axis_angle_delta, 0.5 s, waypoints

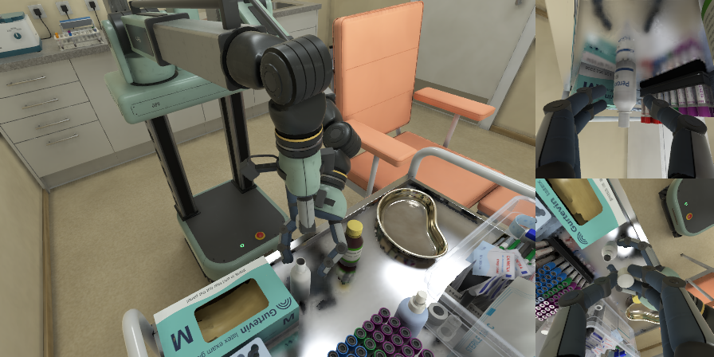R 741 -133 965, -1 7 -100, -88 48 4, 11, tips 0 -16 144, 12 12 146, -12 12 146. L 752 -134 859, 39 -68 -62, 87 50 1, 50, tips 0 35 145, 12 -33 146, -12 -33 146. Camera 988 -336 1312, -67 39 -63, 54 84 -6

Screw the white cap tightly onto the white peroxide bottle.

right position: 0.0 0.0 0.0; gripper: 0.0; thumb: 0.0 2.5 -1.3; index: 0.0 -1.9 -0.9; middle: 0.0 -2.0 -0.9
left position: 0.9 -1.5 -3.5; rotation: 0.06 -0.82 0.57 0.1; gripper: 3.8; thumb: 0.0 -0.8 0.0; index: 0.0 0.6 0.0; middle: 0.0 0.6 0.0
